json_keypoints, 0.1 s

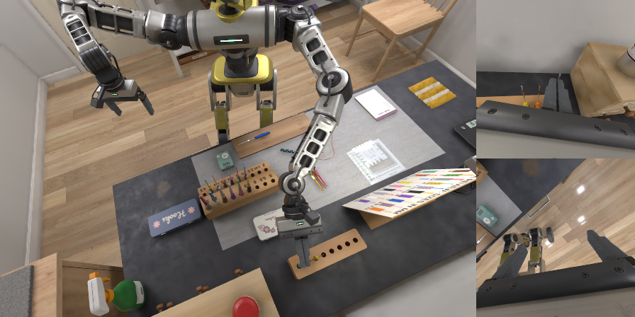R 323 -336 253, 0 0 -100, 0 -100 0, 110. L 763 219 155, 87 17 -47, 20 -98 0, 1. Base. Camera 822 113 835, -47 -12 -87, -6 99 -10
{"right": {"points": [322.8, -335.7, 373.4, 322.8, -270.8, 253.4, 322.8, -400.8, 253.4]}, "left": {"points": [658.5, 198.1, 211.5, 764.6, 208.5, 155.5, 760.5, 229.1, 155.4]}, "base": [0.0, 0.0, 0.000]}

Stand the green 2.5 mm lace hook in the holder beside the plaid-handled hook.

{"right": {"points": [322.9, -335.6, 373.6, 322.8, -270.7, 253.6, 322.9, -400.7, 253.6]}, "left": {"points": [637.7, 188.4, 241.2, 743.9, 198.3, 185.2, 740.1, 218.1, 185.2]}, "base": [-0.1, 0.1, 0.000]}
